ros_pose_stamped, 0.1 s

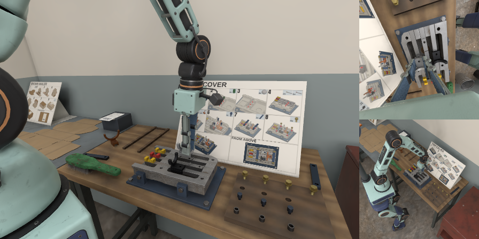R 433 16 88, -3 9 -100, -96 -27 1, 23. Base. Camera 53 -311 360, 68 64 -34, 67 -74 -6
pose: {position: {x: 0.4327, y: 0.0162, z: 0.0880}, orientation: {x: -0.797, y: 0.603, z: 0.039, w: 0.025}}
gripper: {position: 0.0234}
base: {forward: 0.0000, left: 0.0000, turn_left: 0.000}

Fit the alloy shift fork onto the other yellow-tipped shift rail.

pose: {position: {x: 0.4329, y: 0.0162, z: 0.0871}, orientation: {x: -0.796, y: 0.603, z: 0.039, w: 0.025}}
gripper: {position: 0.0118}
base: {forward: 0.0000, left: 0.0001, turn_left: 0.000}
